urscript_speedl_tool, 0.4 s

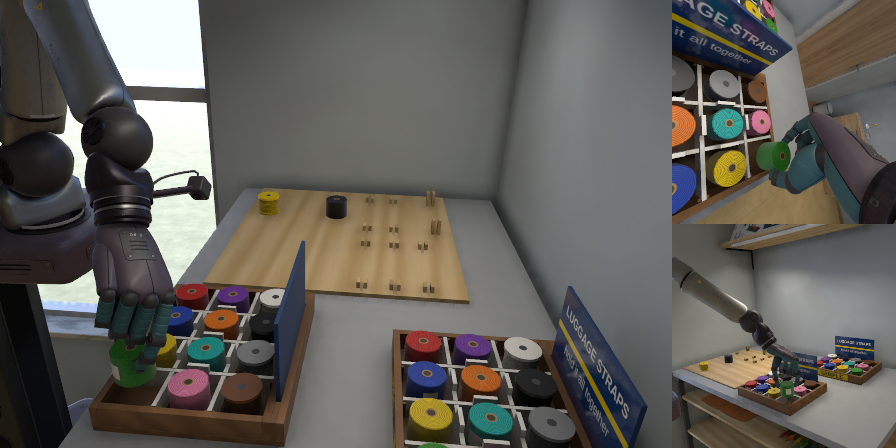R -220 368 469, -27 95 -17, 65 5 -76, 26, tips 15 17 124, 15 73 125, 7 44 63, -10 42 56, -22 42 51. Base. Camera 455, 1 41 91, 100 -2 0

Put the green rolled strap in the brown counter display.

speedl(in_tool([0.020, 0.005, 0.064, 0.00, 0.00, 0.00]), a=5)
rq_move(226)
set_thumb([0.000, 0.000, 0.000])
set_index([0.000, 0.000, 0.000])
set_middle([0.000, 0.000, 0.000])
set_ring([0.000, 0.000, 0.000])
set_little([0.000, 0.000, 0.000])
set_base([0.000, 0.000, 0.000])
